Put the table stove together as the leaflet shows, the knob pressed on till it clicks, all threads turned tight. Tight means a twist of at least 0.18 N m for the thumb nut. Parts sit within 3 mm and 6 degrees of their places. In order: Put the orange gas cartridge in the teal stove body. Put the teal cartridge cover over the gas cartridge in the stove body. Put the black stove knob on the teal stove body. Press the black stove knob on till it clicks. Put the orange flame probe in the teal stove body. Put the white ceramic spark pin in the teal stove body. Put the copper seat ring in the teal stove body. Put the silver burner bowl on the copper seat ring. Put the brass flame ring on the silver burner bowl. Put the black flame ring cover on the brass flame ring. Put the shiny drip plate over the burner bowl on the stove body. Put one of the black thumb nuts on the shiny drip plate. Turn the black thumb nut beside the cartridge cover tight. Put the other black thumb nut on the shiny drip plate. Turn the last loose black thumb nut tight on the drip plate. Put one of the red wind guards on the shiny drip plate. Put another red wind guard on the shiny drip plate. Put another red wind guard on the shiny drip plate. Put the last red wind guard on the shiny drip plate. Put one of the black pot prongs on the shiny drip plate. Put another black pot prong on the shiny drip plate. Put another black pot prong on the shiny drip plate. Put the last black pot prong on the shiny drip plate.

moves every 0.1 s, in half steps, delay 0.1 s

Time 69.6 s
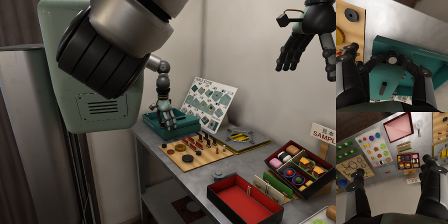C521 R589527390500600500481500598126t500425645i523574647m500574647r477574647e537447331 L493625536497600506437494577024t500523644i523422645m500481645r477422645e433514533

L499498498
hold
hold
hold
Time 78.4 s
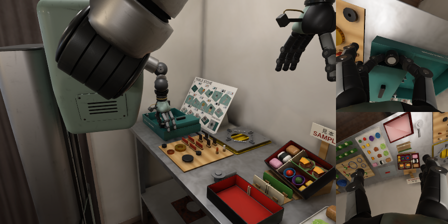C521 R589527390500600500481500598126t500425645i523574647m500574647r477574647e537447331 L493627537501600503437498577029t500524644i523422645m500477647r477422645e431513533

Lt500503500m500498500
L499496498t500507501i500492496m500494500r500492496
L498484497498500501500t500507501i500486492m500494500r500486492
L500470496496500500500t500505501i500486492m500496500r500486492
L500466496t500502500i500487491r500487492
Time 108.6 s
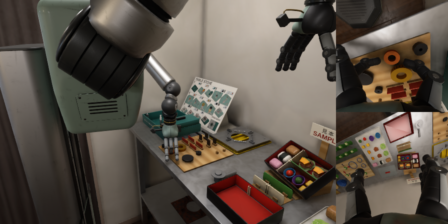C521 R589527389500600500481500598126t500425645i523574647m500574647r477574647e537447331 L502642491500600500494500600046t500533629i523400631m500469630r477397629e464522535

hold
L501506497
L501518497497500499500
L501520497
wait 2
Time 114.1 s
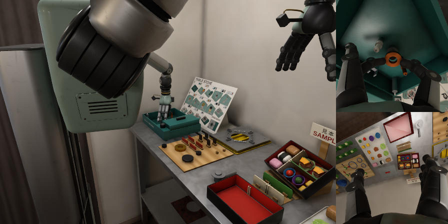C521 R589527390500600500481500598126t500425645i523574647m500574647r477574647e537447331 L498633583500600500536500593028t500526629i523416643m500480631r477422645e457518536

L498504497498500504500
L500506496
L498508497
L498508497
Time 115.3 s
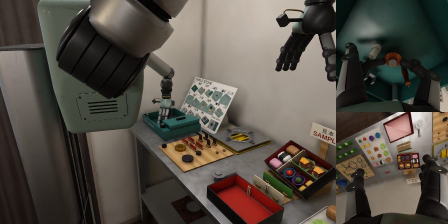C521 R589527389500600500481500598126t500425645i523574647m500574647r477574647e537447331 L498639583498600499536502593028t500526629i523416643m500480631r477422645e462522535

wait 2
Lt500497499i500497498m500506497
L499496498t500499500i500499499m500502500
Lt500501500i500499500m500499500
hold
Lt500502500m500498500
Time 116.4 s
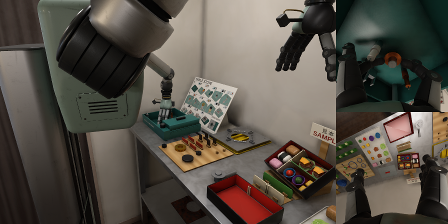C521 R589527390500600500481500598126t500425645i523574647m500574647r477574647e537447331 L498639583498600499536502593036t500529629i523412641m500475631r477417643e462522535

L498458497t500504500i500492494r500484490
L497436495i500493495r500489492
L497424495i500489491r500493494
L497432495r500495496
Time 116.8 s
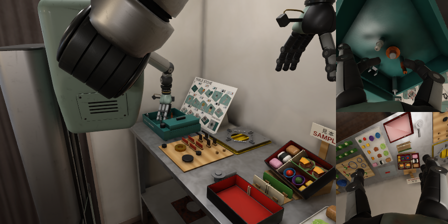C521 R589527390500600500481500598126t500425645i523574647m500574647r477574647e537447331 L498627583498600499536501593047t500533629i523404635m500469631r477401632e455517536

L500452496
L501476497r500498498
hold
hold
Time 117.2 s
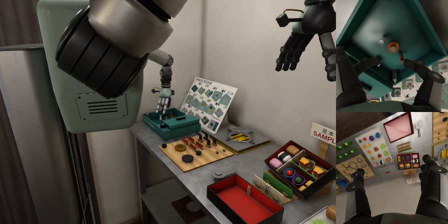C521 R589527389500600500481500598126t500425645i523574647m500574647r477574647e537447331 L498621583498600499536501593047t500533629i523399630m500469631r477398630e453515536

hold
hold
Lt500504506i500503502m500495505r500504503
Lt500516514i500512508m500482513r500513510
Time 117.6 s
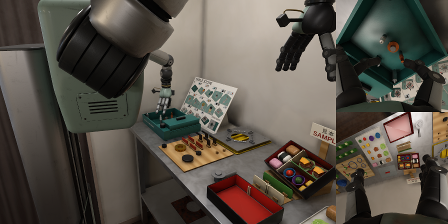C521 R589527389500600500481500598126t500425645i523574647m500574647r477574647e537447331 L498621583498600499536501593049t500534630i523399631m500467632r477398630e453515536

Lt500529517i500519513m500467516r500522515
Lt500536511i500521511m500465510r500524514
Lt500526504i500514506
Lt500517499m500489499
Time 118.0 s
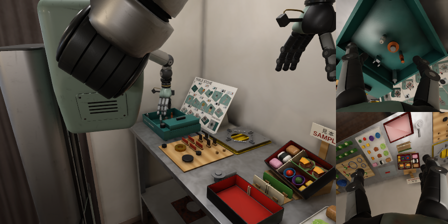C521 R589527390500600500481500598126t500425645i523574647m500574647r477574647e537447331 L498621583498600499536502593121t500569646i523424647m500430647r477422645e453515536

Li500502500
hold
L498494497t500499500i500502500m500502500r500503501
L500478488500496500500t500494500i500505500m500505500r500506501
L505462475500492500500t500491500i500508500m500509500r500509500
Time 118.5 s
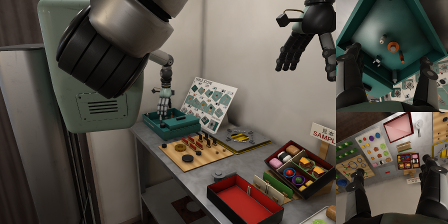C521 R589527390500600500481500598126t500425645i523574647m500574647r477574647e537447331 L498620583498600499535502594126t500574645i523427647m500428647r477426646e452515536

L515462450500482500500t500490500i500510500m500510500r500511500
L524472423500472500500t500491500i500510500m500511500r500511500
L530480407500466500500t500492500i500511500m500510500r500511500
L534484397500462500500t500493500i500511500m500511500r500511500
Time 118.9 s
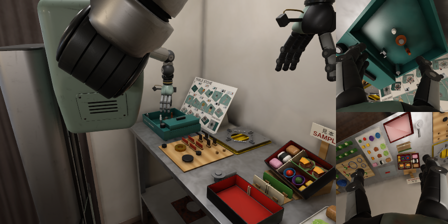C521 R589527389500600500481500598126t500425645i523574647m500574647r477574647e537447331 L502614571498600499520501598105t500563646i523439647m500440647r477440647e445513536

L537492388502458499500t500494499i500511500m500511500r500511500
L539496380502456499500t500494499i500511500m500511500r500511500
L540498377500454500500t500493499i500510500m500510500r500510500
L541498376500454500500t500492500i500504500m500505500r500504500
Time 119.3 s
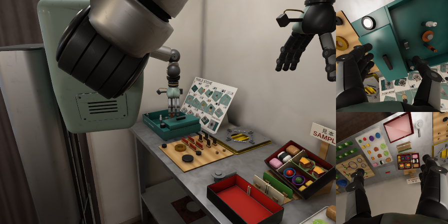C521 R589527389500600500481500598126t500425645i523574647m500574647r477574647e537447331 L510612546498600500489500599085t500556645i523452647m500453647r477453647e445512536

L543500375500454500500t500491500i500504500m500503500r500504500
L541504379500454500500t500490500e560504504
L543510378499454498500t500499500m500503500r500503500e572504501
L543514378501452497500i500501500m500501500r500501500e583504496
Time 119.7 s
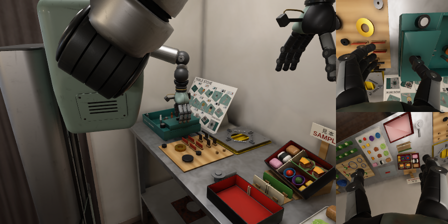C521 R589527389500600500481501598126t500425645i523574647m500574647r477574647e537447331 L520613520498600500456499590072t500547645i523457647m500457647r477457647e458513536

L541516379502454499500t500499500
L541516379500454500500t500500499
L540518377499454498500t500496500i500502500m500502500r500502500
L541516379501454497500t500499500i500501500m500500499r500500499
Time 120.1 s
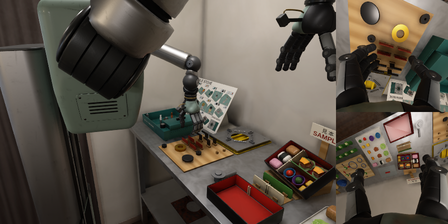C521 R589527389500600500481501598126t500425645i523574647m500574647r477574647e537447331 L529617493499600500428499570071t500548645i523457647m500458647r477458647e479517532

L541516379501454497500t500496500m500499500
L539516380499454498500i500502500m500501500r500501500e609524444
L540518377499454498500t500499500i500500499m500499501r500499501e615510431
L542516380501454497500t500499500m500499500e612508419
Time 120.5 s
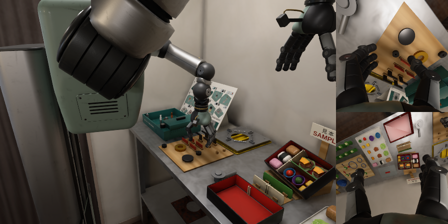C521 R589527389500600500481501598126t500425645i523574647m500574647r477574647e537447331 L538621467499600500409499541068t500545645i523459647m500459647r477459646e503521520

L540516381502456499500i500499500m500499500r500499500e600518415
L535516392499460498500e579526416
L526524412499468498500
L517532441501476497500
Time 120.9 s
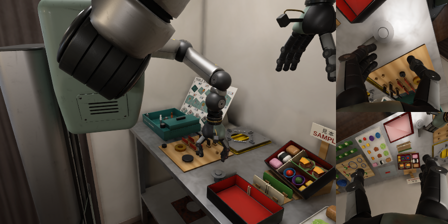C521 R589528389500600500481500598126t500425645i523574647m500574647r477574647e537447331 L546626442500600500401500511069t500544645i523458647m500458647r477458647e521526503

L507536470
L502534489499496498500
L499520498
L498506501
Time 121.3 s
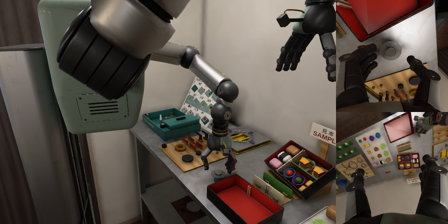C521 R589527389500600500481500598126t500425645i523574647m500574647r477574647e537447331 L548633437500600500400500503069t500544645i523458647m500458647r477458647e523531498

L497500499500500500500
hold
hold
L501508494
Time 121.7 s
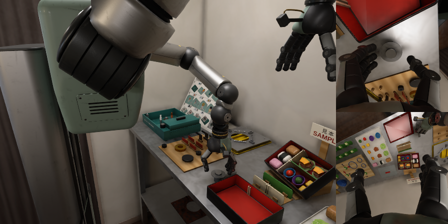C521 R589527389500600500481500598126t500425645i523574647m500574647r477574647e537447331 L548634437500600500400500503069t500544645i523458647m500458647r477458647e523531498

L503518493
L501522494500502500500
L501518497
hold
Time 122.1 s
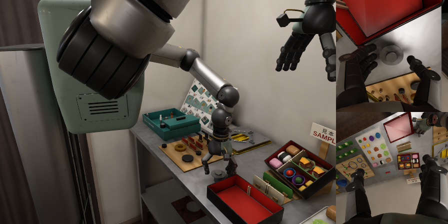C521 R589527389500600500481500598126t500425645i523574647m500574647r477574647e537447331 L549637436500600500400500504069t500544645i523458647m500458647r477458647e524533497

L499502498
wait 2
Lt500498500i500502500m500502500r500502500
Lt500495500i500505500m500505500r500505500
hold
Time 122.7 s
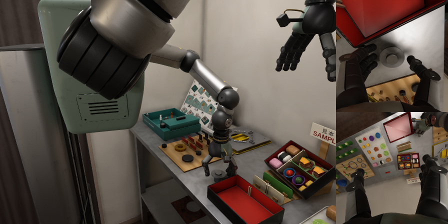C521 R589527389500600500481500598126t500425645i523574647m500574647r477574647e537447331 L549638435500600500400500504067t500544645i523459647m500458647r477458647e524534496

Lt500495500i500505500m500505500r500505500
Lt500495500i500505500m500505500r500505500
Lt500495500i500505500m500505500r500505500
Lt500495500i500505500m500505500r500505500
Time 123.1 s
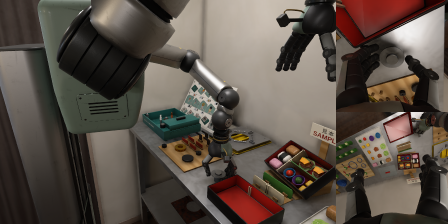C521 R589527389500600500481500598126t500425645i523574647m500574647r477574647e537447331 L549638435500600500400500504056t500538645i523465647m500464647r477464647e524534496

Lt500499500i500505500m500501500r500505500
Li500505500r500505500
Li500505500r500505500
Li500506500r500505500
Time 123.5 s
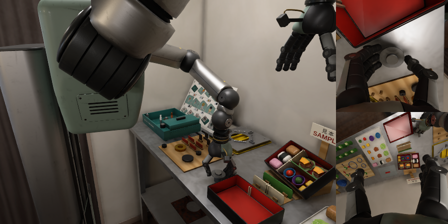C521 R589527389500600500481500598126t500425645i523574647m500574647r477574647e537447331 L549638435500600500400500504055t500537645i523470647m500464647r477470647e524534496

Li500506500r500505500
Li500506500r500505500
Lt500495499i500502499m500503499r500502499
Lt500485497i500505498m500507499r500505498
Lt500475494i500509497m500512498r500510497
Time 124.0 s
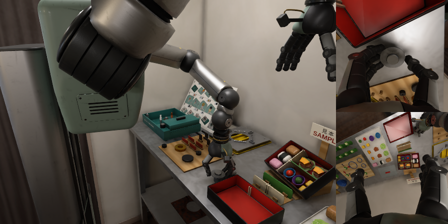C521 R589527389500600500481500598126t500425645i523574647m500574647r477574647e537447331 L549638435500600500400500504053t500536645i523475647m500466647r477474646e524534496

Lt500474493i500512497m500512498r500511497
Lt500475493i500513496m500514497r500513497
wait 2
L497470499
L497444502
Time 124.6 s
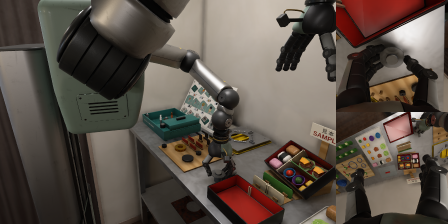C521 R589527389500600500481500598126t500425645i523574647m500574647r477574647e537447331 L549636435500600500400500504051t500535645i523475646m500466646r477474646e524533497

L495436515500504500500
L486444533500510500500e486460533
L475456564500518500500e465460556
L464470592501528502500e442464576
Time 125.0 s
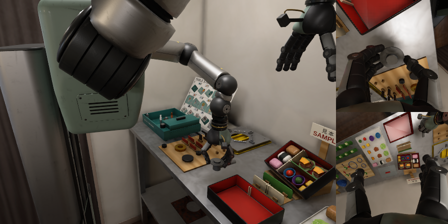C521 R589527389500600500481500598126t500425645i523574647m500574647r477574647e537447331 L547625443501600500401501511051t500535645i523475646m500466646r477474646e520525505

L458476612501534502500
L455476622500536500500
L452476621498536501500
L452474621501538502500
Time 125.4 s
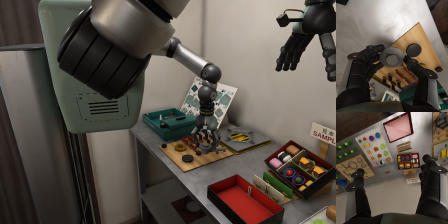C521 R589527390500600500481500598126t500425645i523574647m500574647r477574647e537447331 L537620469500600499407501537051t500535645i523475646m500466646r477474646e498519524

L455474619501538502500
L457476618501538502500e391472544
L455476619500538500500
L455474622500538500500
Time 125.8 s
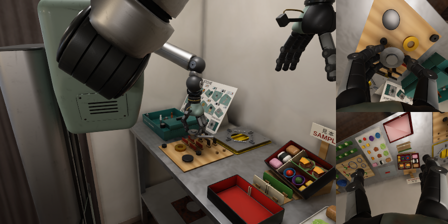C521 R589527389500600500481500598126t500425645i523574647m500574647r477574647e537447331 L528615496500600500421501562051t500535645i523475646m500466646r477474646e473513534

L452474621501538502500
L455474619501538502500
L455474619501538502500
L457476618502538499500
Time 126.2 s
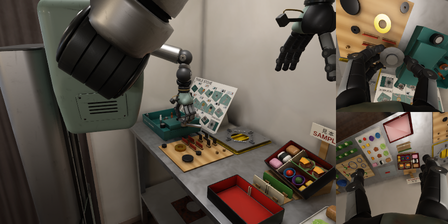C521 R589527390500600500481500598126t500425645i523574647m500574647r477574647e537447331 L519610523500600499442500581051t500535645i523475646m500466646r477474646e452512536

L455480619502538499500
L455484622500538500500
L454490620501538502500
L452496621503538501500
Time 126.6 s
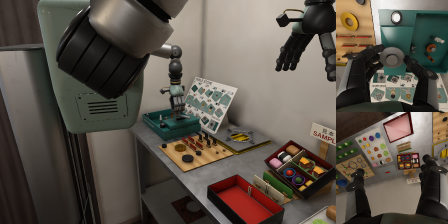C521 R589527389500600500481500598126t500425645i523574647m500574647r477574647e537447331 L509607550500600499467501594051t500535645i523475646m500466646r477474646e442512535

L454500620502540499500
L455502619502538499500
L462512603503532501500
L469524584503528501500
